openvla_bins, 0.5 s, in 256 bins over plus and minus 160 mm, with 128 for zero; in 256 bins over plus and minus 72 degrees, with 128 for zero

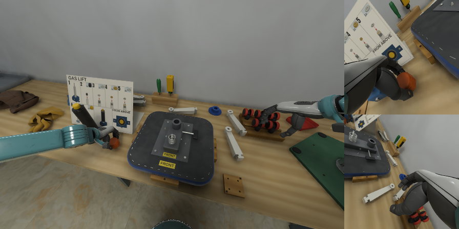R 378 46 426, 0 72 69, -38 -64 67, 54, tips 15 12 124, 24 81 126, 7 82 125. L -305 142 596, 0 72 69, -3 69 -72, 47, tips 15 -13 124, 24 -75 125, 6 -75 125. Base. Camera 1339, 0 -72 -69

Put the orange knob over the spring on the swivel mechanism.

128 128 128 128 128 128 144 128 128 128 128 128 128 128 128 128 149 70 69 128 111 111 84 128 126 128 128 131 128 128 130 127 128 128 128
